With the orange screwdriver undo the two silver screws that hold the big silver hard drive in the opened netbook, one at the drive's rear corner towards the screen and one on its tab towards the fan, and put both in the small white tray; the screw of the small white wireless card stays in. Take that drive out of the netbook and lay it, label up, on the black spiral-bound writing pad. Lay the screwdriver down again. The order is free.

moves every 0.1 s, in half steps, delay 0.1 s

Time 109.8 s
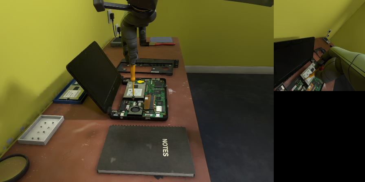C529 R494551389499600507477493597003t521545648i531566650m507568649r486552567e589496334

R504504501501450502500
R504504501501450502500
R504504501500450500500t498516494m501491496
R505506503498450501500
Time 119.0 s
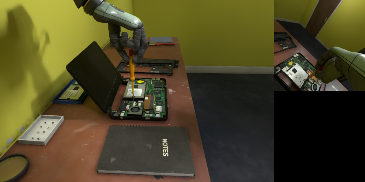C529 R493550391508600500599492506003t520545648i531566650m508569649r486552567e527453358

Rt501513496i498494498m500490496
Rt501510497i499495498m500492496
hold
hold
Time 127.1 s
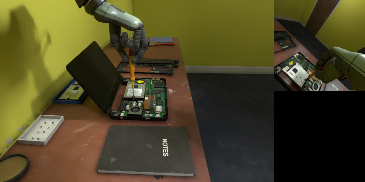C529 R493551391507600499600493505004t520545648i531566650m507569649r486552567e528454359

R500496500
hold
R498498499t499510496i499496498m500492496
Rt499510497
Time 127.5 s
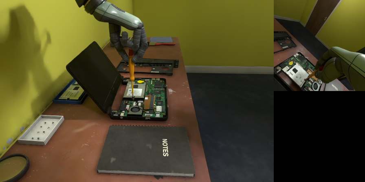C529 R493550391507600499600493505004t520545648i531566650m507569649r486552567e530456358

hold
Rt499511497
hold
hold
R501500498
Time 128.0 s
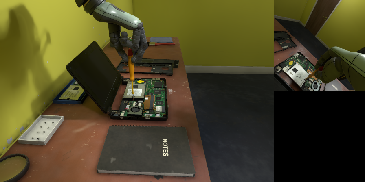C529 R492550391507600499600493505004t520544648i531566649m507569649r486552567e529455359

Rt499512496i499495499
Rm500491496
R502500499t499513496
Ri498494498
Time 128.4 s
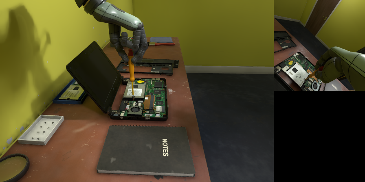C529 R493550391507600499600493505004t520544648i531566650m507569649r486552567e530456358

hold
Rt500514495
hold
hold
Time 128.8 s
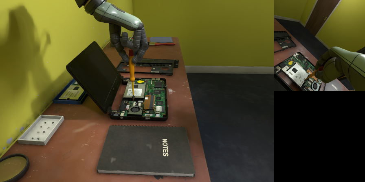C529 R493550391507600499600493505004t520545648i531566650m507569650r486552567e530457358

R501498502
Rt499510496i499495498m500492496
R501498502
hold
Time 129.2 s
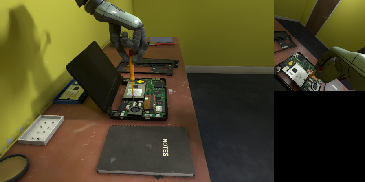C529 R493550391507600499600493505004t520545648i531566650m507569650r486552567e530457358

hold
R500500500
hold
hold
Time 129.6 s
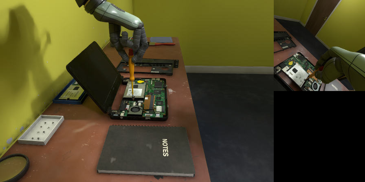C529 R493550391507600499600493505004t520544648i531566650m507569649r486552567e530456358

hold
R502500501
hold
hold
hold
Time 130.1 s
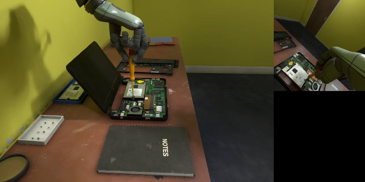C529 R493550391507600499600493505004t520544648i531566650m507569649r486552567e530457358

hold
hold
R502502499
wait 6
R500502500
R500504500
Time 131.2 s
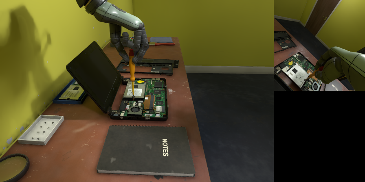C529 R493550391507600499600493505004t520544648i531566650m507569649r486552567e531457358

R500504500
Rt500513496i498495498
Rt500515495i498494498m500491496
Rt500517494i498493497m500490495
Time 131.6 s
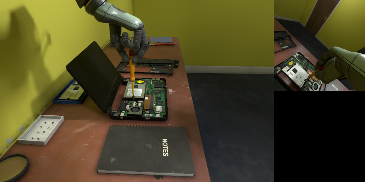C529 R493551391507600499600493505004t520544648i530566650m507569649r486552567e529455359

R502504499
Rm500490496
Rm500491496
R500504500500498500500
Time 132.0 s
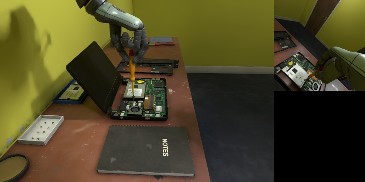C529 R493551391507600499600493505004t520544648i530566649m507569649r486552567e529455359

R500504500500488500500
R499504498500476500500
R501504498500464500500
R501504498500456500500
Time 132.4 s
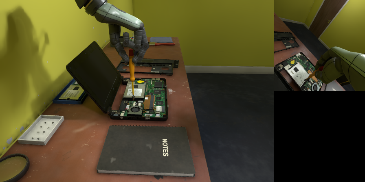C529 R493551391507600499598493518004t520545648i530566649m507569649r486552567e532460356

R501504496500450500500
R501504496500446500500
R501504496502446501500
R501504498502446501500
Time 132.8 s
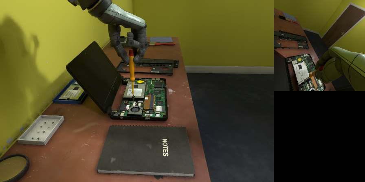C529 R493551391507600502585493553004t520545648i530566649m507569649r486552567e544473348

R501504498500446500500
R501504498500446500500
R501504496502446501500
R503504495502446501500
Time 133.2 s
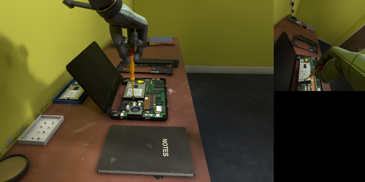C529 R493551391505600504557493582004t520545648i530566649m507569649r486552567e557483341

R503504497500444500500
R503504497500444500500
R503504497500446500500
R503504497501446502500
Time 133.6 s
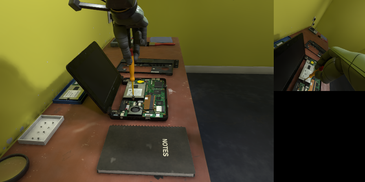C529 R493551390504600506519493598004t520545648i530566649m507569649r486552567e571491337

R504504499501446502500
R504504499501446502500
R503504497501446502500
R503504497500446500500
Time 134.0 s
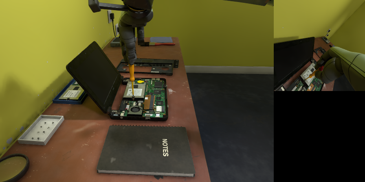C529 R493551390500600507479493597004t520545648i530566649m507569649r486552567e585495335

R504504499500446500500
R504504499498446501500
R504504499498446501500
R504504501499448502500
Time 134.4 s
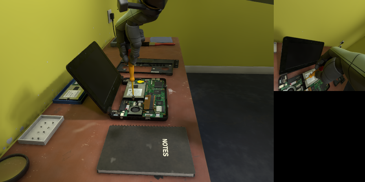C529 R493551389498600507442493581004t520545648i530566649m507569649r486552567e595496333

R504504501501450502500
R506504498500450500500
R504504499498450501500
R502504501498452501500
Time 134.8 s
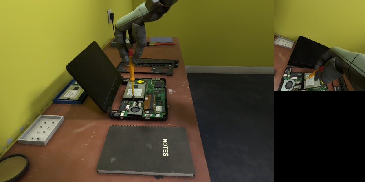C529 R494551389496600506416493553004t520545648i530566649m507569649r486552567e600497333

R502504501498452501500
R504504501498450501500
R504504501500450500500
R502504501500448500500
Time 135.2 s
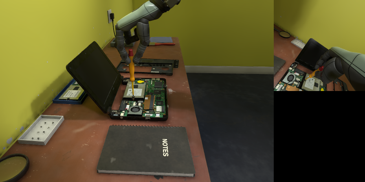C529 R494551390493600504402493519004t520545648i530566649m507569649r486552567e598497335

R502504501498446501500
R502504501498446499500
R503504503498446499500
R501504504498444499500
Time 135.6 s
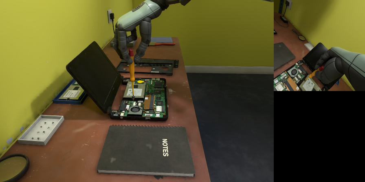C529 R495551390492600501402493480004t520545648i530566649m507569649r486552567e593495342

R501504502499444498500
R501504502499446498500
R502504501498446499500
R502504501498446499500
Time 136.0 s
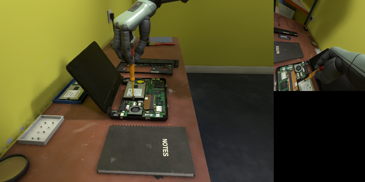C529 R495551390493600498419493442004t520545648i530566649m507569649r486552567e583492352

R501504504499446498500
R501504502499446498500
R501504502499446498500
R501504502499446498500
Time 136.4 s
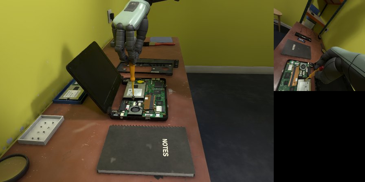C529 R495551391494600496448493415004t520545648i530566649m507569649r486552567e573486362

R499504502499446498500
R498502501499444498500
R498504501499444498500
R499504502499446498500
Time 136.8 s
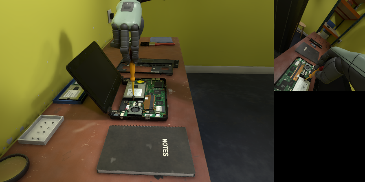C529 R495551391496600494487493401004t520545648i530566649m507569649r486552567e560476370

R498504501499450498500
R500502500502458499500
R502502499502470499500
R502502499499484498500
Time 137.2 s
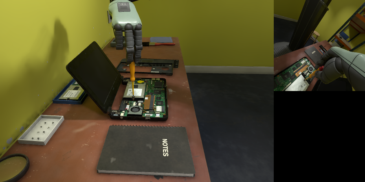C529 R494551392499600493521494402004t520545648i530566649m507569649r486552567e548465375

hold
hold
hold
R500496500
R500490500502502499500
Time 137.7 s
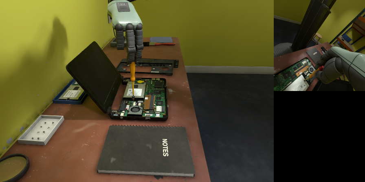C529 R495551391500600493525493403004t520545648i530566649m507569649r486552567e545461377

R500490500500506500500
R501494498500514500500
R502494499500526500500
R501496498500536500500
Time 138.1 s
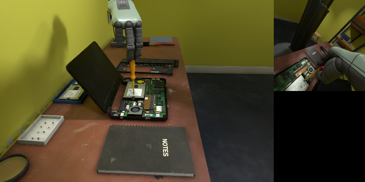C529 R494549391500600493519493402004t520545648i530566649m507569649r486552567e548465375

R501498498501548502500
R503500497501556502500
R505500497498558501500
R503500497498558501500
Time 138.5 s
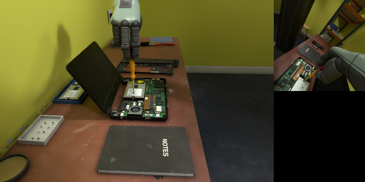C529 R495548391497600494485494401004t520545648i530566649m507569649r486552567e559476370

R501502498501558502500
R501502496501558502500
R501500496500558500500
R501500498500558500500
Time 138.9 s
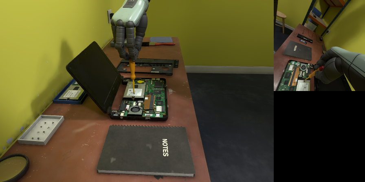C529 R495548390495600495444493418004t520545648i530566649m507569649r486552567e573486362

R501502498501558502500
R501502496501558502500
R501500496501558502500
R499500496502558501500
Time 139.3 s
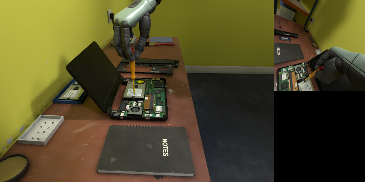C529 R495548390493600498413493451004t520545648i530566649m507569649r486552567e584492351

R499502498502558499500
R499502498502556499500
R498502499502556501500
R498502499502556501500
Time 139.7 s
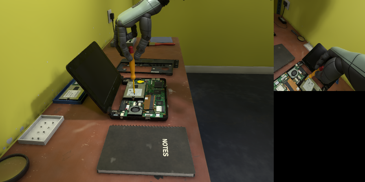C529 R495548390493600501400494493004t520545648i530566649m507569649r486552567e594496340

R498500499502554499500
R498500499502550499500
R498502499502548499500
R498502499500548500500
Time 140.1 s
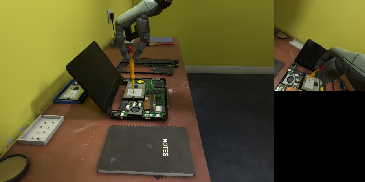C529 R495548389494600504406493533004t520545648i530566649m507569649r486552567e599497334

R498500499500550500500
R498500501502550499500
R498500501502550499500
R496500501502552499500
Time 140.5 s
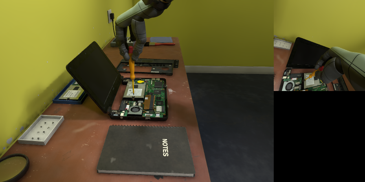C529 R494548389496600506425493566004t520545648i530566649m507569649r486552567e600497332

R496500501500554500500
R496500501500556500500
R498502501499558498500
R498500501499558498500
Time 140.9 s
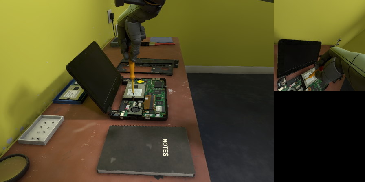C529 R494548390498600507458493590004t520545648i530566649m507569649r486552567e594496333

R498500501499558498500
R498500501499558498500
R497500503499558498500
R497500503499558498500
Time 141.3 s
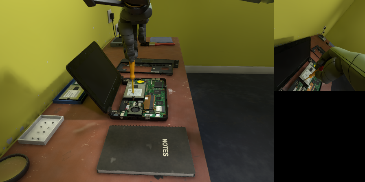C529 R494548390501600507501493600004t520545648i530566649m507569649r486552567e581494335

R499500502499560498500
R500500500498560499500
R500500500498558499500
R501500502498558499500
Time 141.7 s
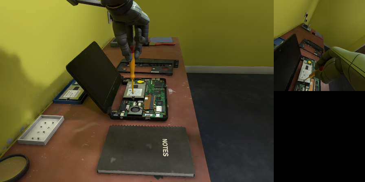C529 R493548390503600506545493589004t520545648i530566649m507569649r486552567e566488338

R501498502498558499500
R501498504498558499500
R501500504498558499500
R501498502498558499500
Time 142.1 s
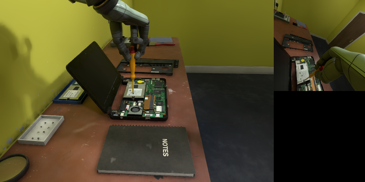C529 R494548391505600504579493561004t520545648i530566649m507569649r486552567e551479344

R501498502498558499500
R501500502498552499500
R502500501498544501500
R502502501498532501500
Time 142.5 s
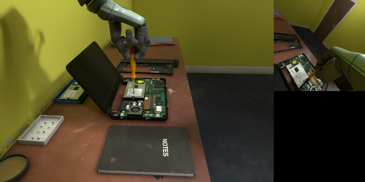C529 R494549391507600501597493523004t520545648i530566649m507569649r486552567e538467353

R501502502498520501500
R500500500498510501500
hold
hold
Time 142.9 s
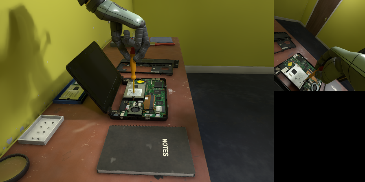C529 R494549391507600499600493506004t520545648i530566649m507569649r486552567e534461357

R499502498
R498506499
hold
Rm500490495
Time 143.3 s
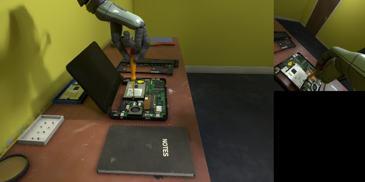C529 R494550391507600499600493506004t520545648i530566649m507569649r486552567e533460357

hold
hold
hold
R500502500
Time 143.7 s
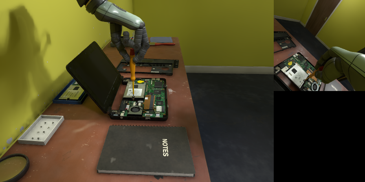C529 R494550391507600499600493506004t520545648i530566649m507569649r486552567e532459357

hold
hold
hold
hold
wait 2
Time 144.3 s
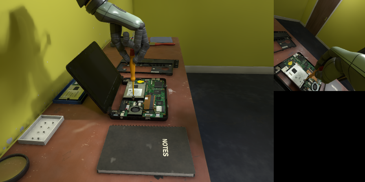C529 R494550391507600499600493506004t520545648i530566649m507569649r486552567e532459358

hold
hold
hold
hold
hold
hold
hold
R500498500
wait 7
R500500500
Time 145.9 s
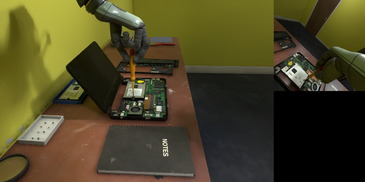C529 R494550391507600499600493506004t520545648i530566649m507569649r486552567e532459357

hold
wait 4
R501500502
hold
R500500500
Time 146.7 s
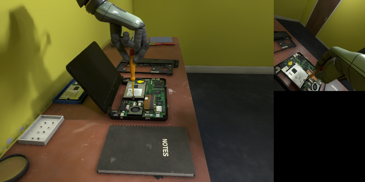C529 R494550391507600499600493506004t520545648i530566649m507569649r486552567e532459358

hold
R500500500
hold
hold
R500504500
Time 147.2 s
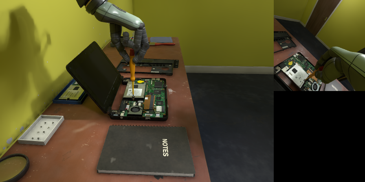C529 R493550391507600499600493506004t520545648i530566649m507569649r486552567e531458358

R500506500
hold
R502504499
hold
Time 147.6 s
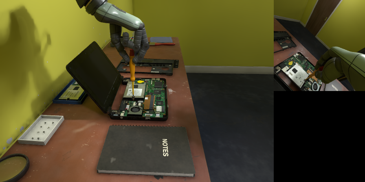C529 R493551391507600499600493506004t520545648i530566649m507569649r486552567e530456358

hold
R502500499
R502496499
hold
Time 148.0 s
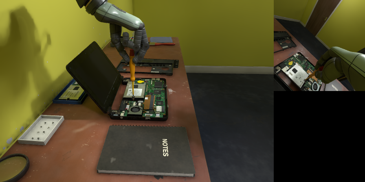C529 R493550391507600499600493506004t520545648i530566649m507569649r486552567e531458358

R500498500
hold
hold
hold
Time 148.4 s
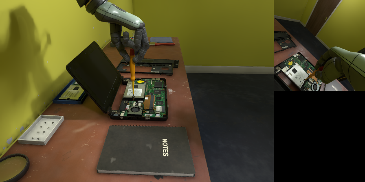C529 R493550391507600499600493506004t520545648i530566649m507569649r486552567e532458358

hold
hold
hold
R500502500
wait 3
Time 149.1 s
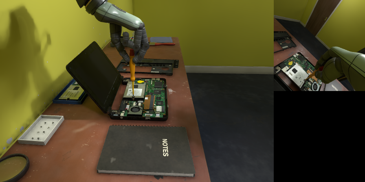C529 R493550391507600499600493506004t520545648i530566649m507569649r486552567e531458358

hold
hold
hold
R499498498
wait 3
